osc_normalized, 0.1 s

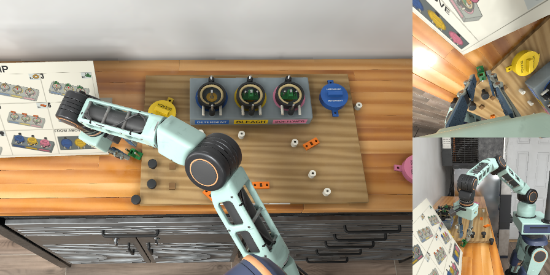R 451 394 64, 7 -27 -96, 87 -45 19, 31. Base. Camera -56 187 1239, 42 -1 -91, -1 -100 1

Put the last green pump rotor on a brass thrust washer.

[-0.003, -0.008, -0.039, 0.000, 0.000, 0.000, 0.55, 0.000, 0.000, 0.000]
